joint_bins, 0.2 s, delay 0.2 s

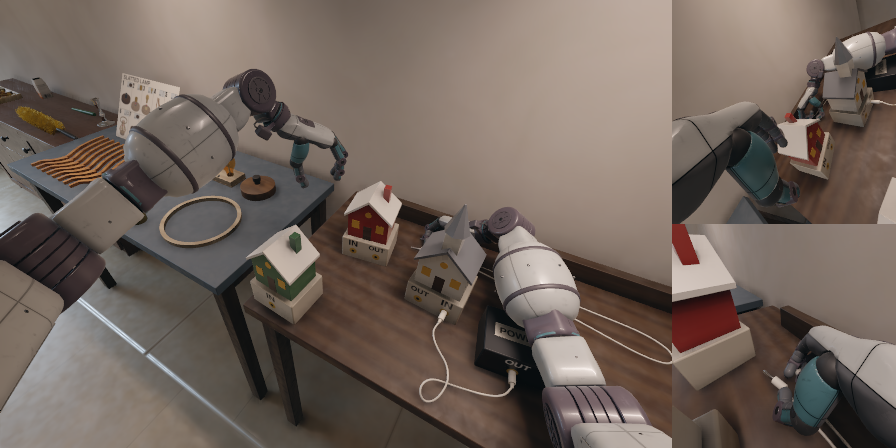R joints 41 23 0 64 59 -66 -9, 812 -341 6, -3 54 -84, 100 7 1, 8, tips 24 38 133, 26 78 135, 8 54 98. L joints 80 22 -57 72 86 -70 -36, 820 -19 279, 5 -9 -99, -27 96 -10, 62, tips 21 -16 153, 30 -99 154, 6 -99 154. Torso joints 552. Base. Camera 134 -6 702, 76 -6 -64, -8 -100 0

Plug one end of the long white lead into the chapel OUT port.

128 128 128 129 128 128 128 2 128 129 128 128 128 128 128 128 128 128 128 128 128 128 128 128 133 128 128 128 128 128 128 128 128 128 128 128 128 128
